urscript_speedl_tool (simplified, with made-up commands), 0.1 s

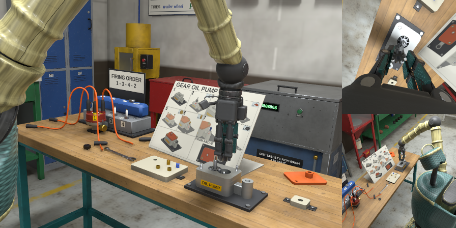R 170 310 904, 0 100 0, 43 0 90, 32. Camera 447, 1 23 97, 100 -3 0

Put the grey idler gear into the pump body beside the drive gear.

speedl(in_tool([-0.006, 0.003, 0.059, 0.00, 0.00, 0.00]), a=5)
rq_move(199)
